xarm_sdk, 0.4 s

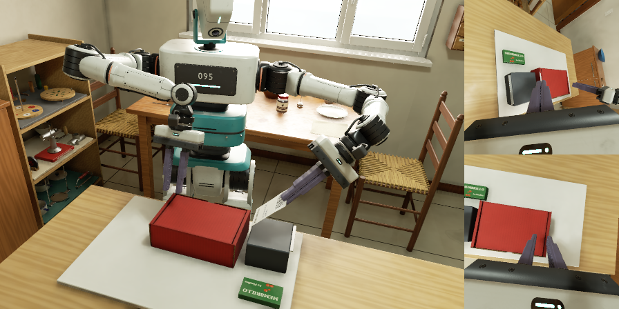R 464 -37 152, 33 -7 -94, -20 -98 0, 27. L 541 270 210, 24 -70 -67, -11 -70 70, 0. Base. Camera 1290 176 733, -87 -6 -49, -9 99 5
right.set_servo_cartesian([463.9, -37.3, 152.2, 179.9, -19.8, -11.3])
right.set_gripper_position(178)
left.set_servo_cartesian([540.7, 270.5, 209.7, 133.6, -14.2, 5.9])
left.set_gripper_position(2)
base.move(0.0, 0.0, 0.0)

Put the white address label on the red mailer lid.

right.set_servo_cartesian([463.9, -37.4, 152.4, 179.9, -19.8, -11.3])
left.set_servo_cartesian([535.5, 239.1, 207.8, 133.5, -14.2, 5.1])
left.set_gripper_position(0)
